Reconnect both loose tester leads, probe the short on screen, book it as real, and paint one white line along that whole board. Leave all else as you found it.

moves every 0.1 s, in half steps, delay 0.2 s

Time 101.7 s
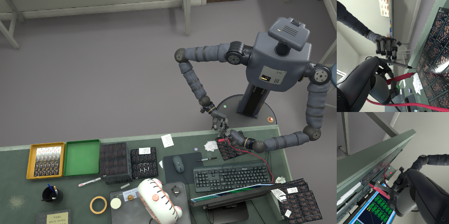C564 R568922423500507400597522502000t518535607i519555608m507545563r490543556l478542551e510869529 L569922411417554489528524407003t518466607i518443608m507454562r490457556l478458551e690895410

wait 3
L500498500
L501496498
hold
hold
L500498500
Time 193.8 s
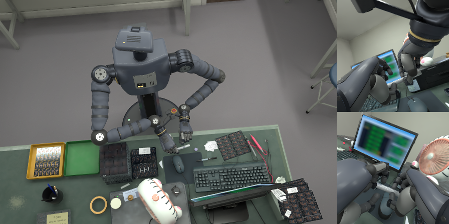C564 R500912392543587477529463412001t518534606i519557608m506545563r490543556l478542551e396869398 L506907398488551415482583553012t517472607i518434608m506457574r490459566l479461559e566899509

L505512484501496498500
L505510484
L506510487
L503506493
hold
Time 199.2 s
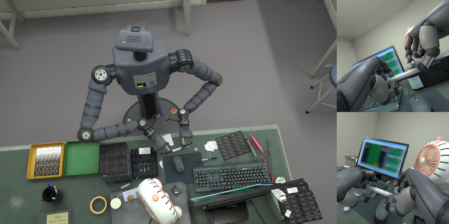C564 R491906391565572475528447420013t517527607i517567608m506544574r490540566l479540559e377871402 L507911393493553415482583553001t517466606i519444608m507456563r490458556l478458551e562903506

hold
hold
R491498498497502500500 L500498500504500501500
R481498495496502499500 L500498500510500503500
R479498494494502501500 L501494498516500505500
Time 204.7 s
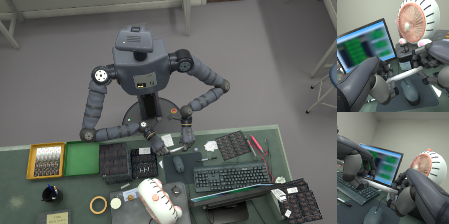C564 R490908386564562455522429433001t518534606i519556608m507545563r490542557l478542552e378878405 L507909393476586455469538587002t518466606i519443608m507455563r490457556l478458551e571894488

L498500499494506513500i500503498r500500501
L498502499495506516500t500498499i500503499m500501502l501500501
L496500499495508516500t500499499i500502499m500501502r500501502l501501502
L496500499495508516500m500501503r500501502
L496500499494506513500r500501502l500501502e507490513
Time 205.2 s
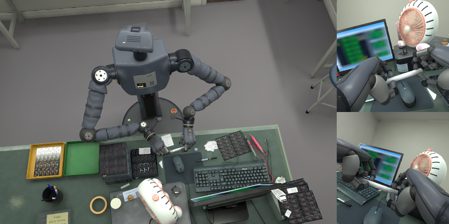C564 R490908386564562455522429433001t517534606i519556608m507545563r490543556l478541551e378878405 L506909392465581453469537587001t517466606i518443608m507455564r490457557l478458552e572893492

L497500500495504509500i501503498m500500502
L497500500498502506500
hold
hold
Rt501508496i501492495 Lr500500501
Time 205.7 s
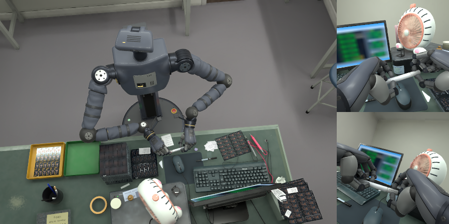C564 R490908386564562455522429433001t517534606i519556608m507545563r490543556l478541551e378878405 L505909392456576452469537587002t517466606i519442608m507456567r490458559l478460554e574891495

Rt502513493i503488492 Lt501499499i501504498
Rt502514493i503486492
Rt502515492i503486492 Li500504498
Lm500500499r500500499
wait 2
Lt500499499i500502499
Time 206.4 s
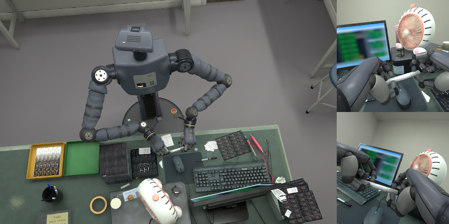C564 R490908386564563455522429433001t517535606i519556608m507545563r490543556l478541551e378878405 L505909392456576452469537587002t517466606i518443608m507456567r490458560l478460554e574891495

Lt499500500i501500500m500500501r500500501
Lt500502500i500498500
Lt500504501i500497500
Lt500505501i499495500
Lt500503500i499494500m500500502r500500501l500500501
Li499496500m500501504r500501503l501501503
Lm500501505r500501505l501501504
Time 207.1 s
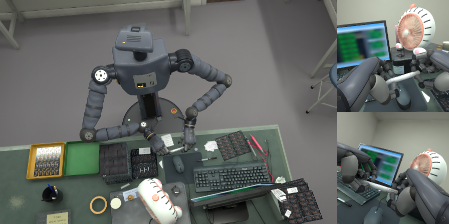C564 R490909386564563455522429433001t517535606i519556608m507545563r490543556l478541551e378878405 L505909392456575452469537587008t517470607i518439608m507456567r490458560l478460554e574891495

Lt500499500m500500504l501501504
L500500500501498498500m499500503l500500502
L500502500502496494500r500500501l500500501
L498502499503496490500
L498500499504494485500
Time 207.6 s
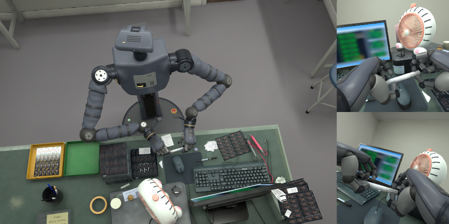C564 R490909386564563455522429433001t517535606i519556608m507545563r490543556l478541551e378878405 L505909392457576452468537587009t517470607i517436608m506457573r490459565l479461559e574891495

L500500500505492484500
L500502500507492485500
L500502500506494487500r500500501l500500501
L500502500503496490500
hold
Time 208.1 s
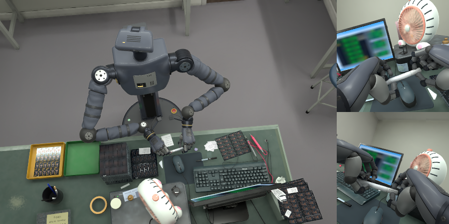C564 R490908386564563455522429433001t517535606i519556608m507545563r490543556l478541551e378878405 L505910392470583453468537587009t517470607i517436608m506457574r490460565l479461559e571894490

hold
hold
L501500498
L500502497t500496500i500505500
Lt500495500i501506500
L500502500
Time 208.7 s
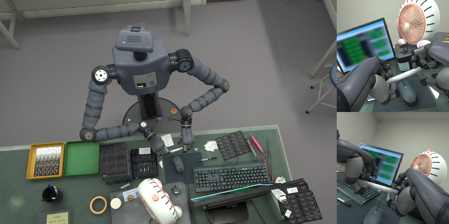C564 R490908386564563455522429433001t517535606i519556608m507545563r490543556l478541551e378878405 L506910392473584454468538587009t517470607i517436608m506457574r490460566l479461560e570895489

Lt501502499i501506499
Li500506499
Lt500501499i500502499
Lt500495498i500502498m500499498r500500498l500500498
Lt500492497i501504497m501500497r500500497l501500497
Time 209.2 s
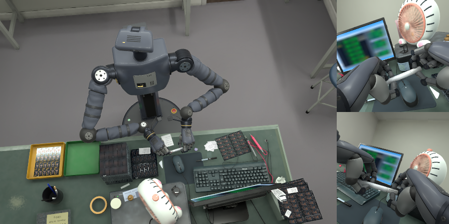C564 R490909386564563455522429433001t517535606i519556608m507545563r490543556l478541551e378878405 L506910391473584454468538587004t518469606i518444608m506457573r490460566l479461560e570895489

hold
Lt500493497i501506497m500500497r500500497l501499497
Lt500494498i501507497m500500497r500500497
Lm500500497l500500498
Lm500500497r499500497l500500498
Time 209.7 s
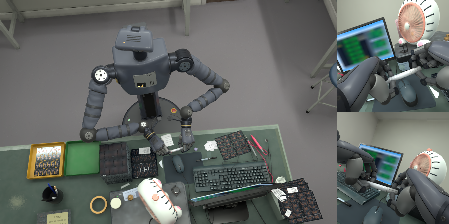C564 R490908386564562455522429433001t517535606i519556608m507545563r490543556l478541551e378878405 L506910391473584454468538587001t518466605i519443607m506457570r491460562l479460556e570895489

hold
Lm500500497r500500497l500499498
hold
hold
Rt503516491i504484489 Lt501489495i502511494m500499499r500499499l500499499
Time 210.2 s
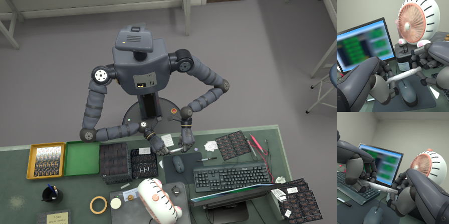C564 R490909386564562455522429433001t517535606i519556608m507545563r490543556l478541551e378878405 L506910391473584454468538587001t518466606i518443608m507457566r490460559l479460553e570895489

Lt502484491i503515490
Lm500499499l500499499
R497500500t503517490 Lt502483491i504516490m500499499r499499499
L502500501i503516490l500500499
R496500499
R494498498 L504500501r500499499
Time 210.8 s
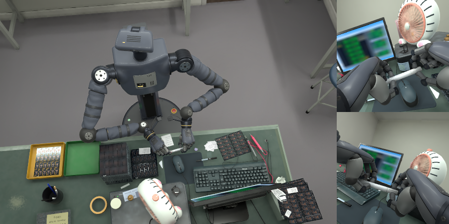C564 R490909386564562455522429433001t517535606i519556608m507545563r490543556l478541551e378878405 L505910391473584454468538587001t518465606i519444608m507455563r490458557l478458552e570895489

R493498497
R491498495 L507500501
R490498497
hold
R497500500
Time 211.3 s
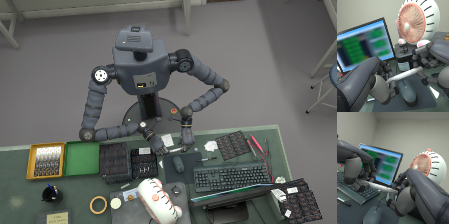C564 R489908386564563455522429433001t518535606i519556608m507545563r490543556l478541551e377878405 L506910391474585454468538587001t518465606i519444608m507455563r490457556l478458551e570895489

hold
hold
R498500499t501516491i503485490 L502500501t501485491
R494500498t501514492i503486491 Lt501486492i503514491
R490498497t501513493i503487492 L503498503t501487493i503513492
R485498496t501512494i502488493 L506498502t501488494i503512493
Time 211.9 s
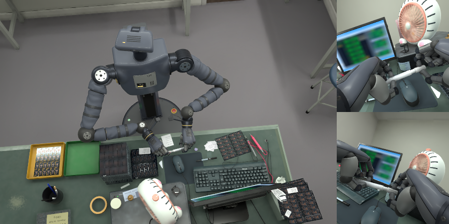C564 R488908385564563455522429433001t518534606i519556608m507545563r490543556l478541551e376877405 L507910392473585454468538587001t518465606i519444608m507455563r490457556l478458551e571895490

R483498496 L507500503t501489494
R481498495t500511494i502489493 L507500503
R484498495 L506500502i502511493
R488500496t501510495 L504500501t501490495
R494500498t503511494i497490494e497494497
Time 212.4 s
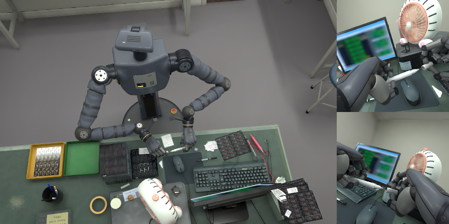C564 R484908384564563455522429433001t518534607i521556608m507545563r490543556l478541551e371876406 L508910392473584454468538587001t517465606i518444608m507455563r490457556l478458551e572893491

R497500500e501494496
Li496509495
hold
Rt504510495 L500500500t504491495i496508495
Rt504508495i495492495 Lt504492496i497507496
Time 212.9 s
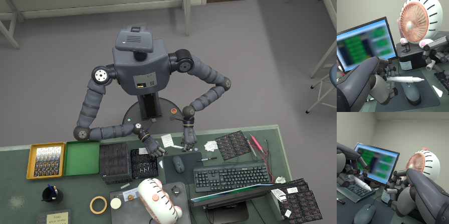C564 R482908384564563455522429433000t516534607i525554607m507545563r490543556l478541551e370875406 L509910392473584454468538587000t515466606i524445608m507455563r490457556l478458551e572893491

Rt505508496i495493496 Lt504493496i498507496
Rt504507496i496494496 Lt503493497i500506497
Rt502506497i501495497 Lt502494497i501506497
Lt501494497i501505497
Li500505497
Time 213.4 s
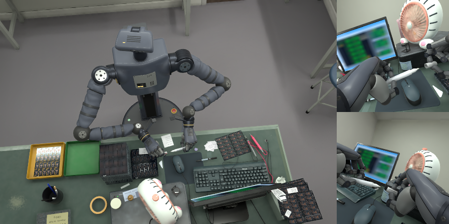C564 R482908384564563455522429433001t520534607i519555608m507545563r490543556l478541551e370875406 L509910392473584454468538587001t519466607i519444608m507455563r490457556l478458551e572893491

Rt500505498i501495497
Lt500495497
hold
hold
L512498504504500495500t501495498
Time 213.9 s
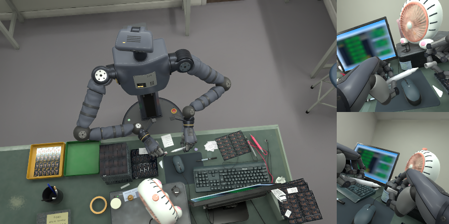C564 R482908384564563455522429433001t519534606i519556608m507545563r490543556l478541551e370875406 L509910392473584454468538587002t518466606i519444608m507455563r490457556l478458551e572893491

L527498511509498489500
L545498518512498482500e532458502
L558498524516498477500
L568500527520498472500
L570502528519498469500
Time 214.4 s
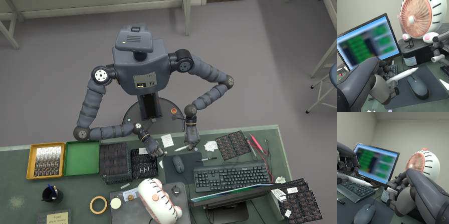C564 R482908384564562455522429433001t519534606i519556608m507545563r490543556l478541551e370875406 L516910395482590459471535589002t519466607i519444608m507455563r490457556l478458551e576888491

L570504528519498469500
L567506528519496469500
L564508526521496468500
L561510526522498469500
L562510525521498471500
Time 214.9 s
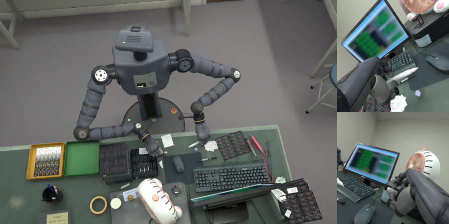C564 R482908384564563455522429433001t519534606i519556608m507545563r490543556l478541551e370875406 L536912404510597476477525594002t519466607i519444608m507455563r490457556l478458551e584875494

L562512525519496469500
L561512526521496468500
L561512526522498469500
L564512526521498471500
L564514526519496469500
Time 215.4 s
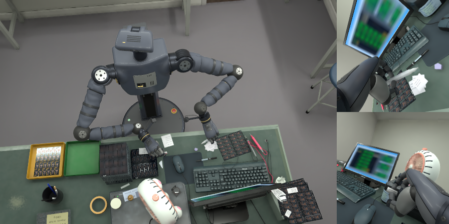C564 R482908384564563455522429433001t519534606i519556608m507545563r490543556l478541551e370875406 L554915411538593496480513597002t519466607i519444608m507455563r490457556l478458551e587869496

L561514526519496469500
L558514524518498471500
L546522519515498478500
L530530514510498485500e500502500
Rt499505498 L515534507
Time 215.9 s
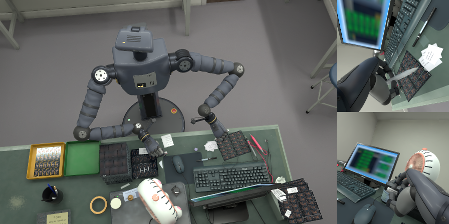C564 R482908384564563455522429433001t519534606i519556608m507545563r490543556l478541551e370875406 L571918418561578512479501598002t519466607i519444608m507455563r490457556l478458551e588866498

L504532501
L500522500t500495497
hold
hold
hold
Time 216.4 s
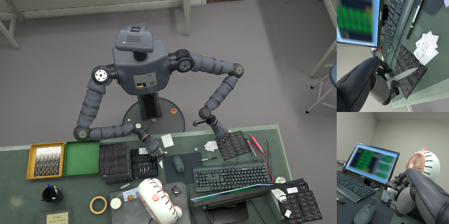C564 R482908384564563455522429433001t518534607i519556608m507545563r490543556l478541551e370875406 L575925420564575515479499598002t519466607i519444608m507455563r490457556l478458551e587868498

L502506501
L506512502
L506512502
L504508501
L502506501
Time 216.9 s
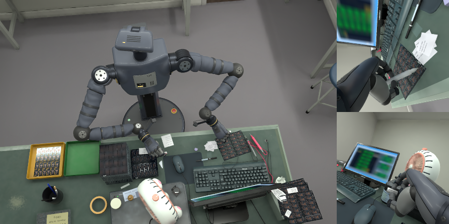C564 R482908384564563455522429433001t518534607i519556608m507545563r490543556l478541551e370875406 L575927420564575515479499598002t518466606i519444608m507455563r490457556l478458551e587868498

L500506500
hold
hold
hold
L500500500
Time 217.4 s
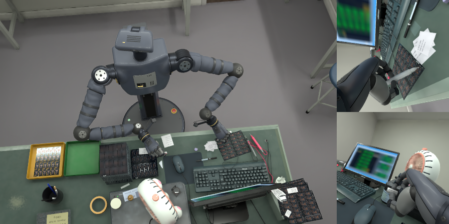C564 R482908384564563455522429433001t518534607i519556608m507545563r490543556l478541551e370875406 L576929420564575515479499598002t518466606i519444608m507455563r490457556l478458551e587868498

L500502500
L500504500
L500504500
L504502501t499495498
L509502505
L512500504
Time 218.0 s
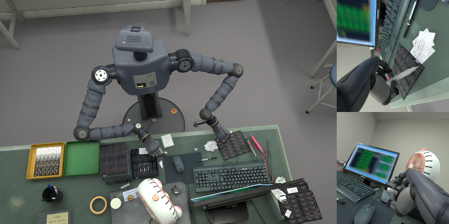C564 R482908384564563455522429433001t518534607i519556608m507545563r490543556l478541551e370875406 L576929420564575515479499598002t518466606i519444608m507455563r490457556l478458551e587869498

L512500504
L512500504
L512500504
L512500504
L512500504
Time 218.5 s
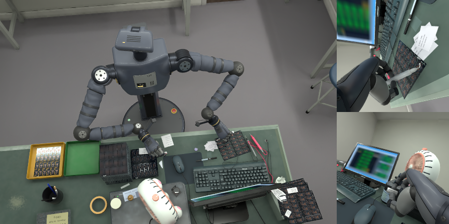C564 R482908384564563455522429433001t518534607i519556608m507545563r490543556l478541551e370875406 L579929421564575515479499598002t517466607i519444608m507455563r490457556l478458551e588866500

L510500503
L510500503
L512500504
L512500504
L510500503
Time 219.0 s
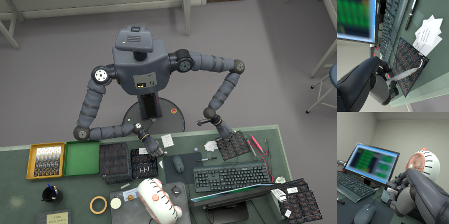C564 R482908384564563455522429433001t518534607i519556608m507545563r490543556l478541551e370875406 L582929422564575515479499598002t517466607i519444608m507455563r490457556l478458551e589864501

L510500503
hold
hold
L500500500
hold
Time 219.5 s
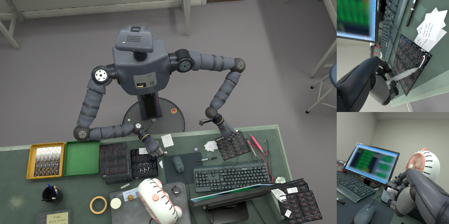C564 R482908384564563455522429433001t518534607i519556608m507545563r490543556l478541551e370875406 L584929423564575515479499598002t517466607i519444608m507455563r490457556l478458551e589861503

hold
L496496499
L488492496
L479488494
L475488493
L472492490501500498500
L468496489
L469500491
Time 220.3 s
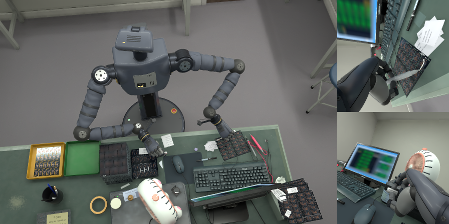C564 R482908384564563455522429433001t518534607i519556608m507545563r490543556l478541551e370875406 L581927422564575515479499598002t517466607i519444608m507455563r490457556l478458551e589863501

L473500491
L484500495
hold
hold
hold
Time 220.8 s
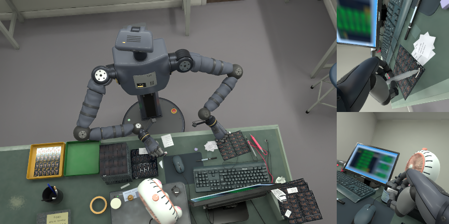C564 R482908384564563455522429433001t518534607i519556608m507545563r490543556l478541551e370875406 L574927419565575515479499598002t517466607i519444608m507455563r490457556l478458551e586870497

hold
L495500496
L491498492
L492500491
L498502493
hold
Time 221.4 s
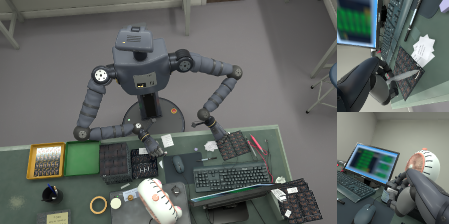C564 R482908384564563455522429433001t518534607i519556608m507545563r490543556l478541551e370875406 L573927418565575515479499598002t517466607i519444608m507455563r490457556l478458551e586871496

L503502500
L503502500
L503504500t502495498
hold
hold
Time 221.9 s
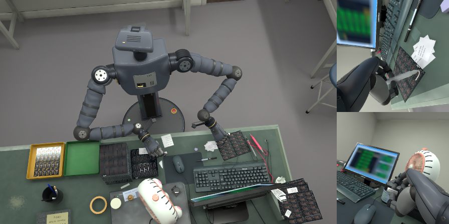C564 R482908384564563455522429433001t518534607i519556608m507545563r490543556l478541551e370875406 L573928418565575515479499598002t517466607i519444608m507455563r490457556l478458551e586872496

hold
L499500502
hold
hold
L502502501
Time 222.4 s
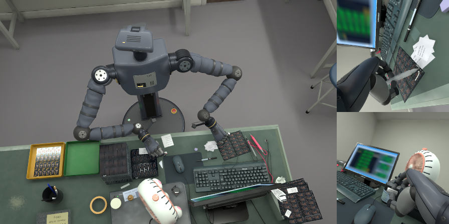C564 R482908384564563455522429433001t518534607i519556608m507545563r490543556l478541551e370875406 L573928418565575515479499598002t518466607i519444608m507455563r490457556l478458551e586872496

hold
L503502500
hold
hold
hold
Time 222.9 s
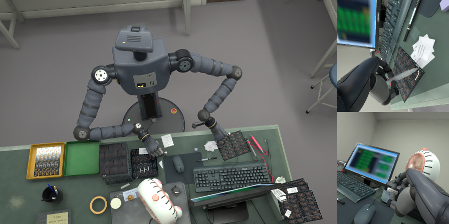C564 R482908384564562455522429433001t518534607i519556608m507545563r490543556l478541551e370875406 L574928418565575515479499598002t518466607i519444608m507455563r490457556l478458551e586872496

hold
L502500501
L503500503
L505500504
L503500503
L503500503
hold
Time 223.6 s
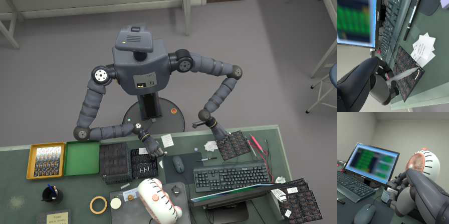C564 R482908384564563455522429433001t518534607i519556608m507545563r490543556l478541551e370875406 L574929418565575515479499598002t518466607i519444608m507455563r490457556l478458551e586871497

hold
hold
L500502500
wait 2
L502502501
L505504504
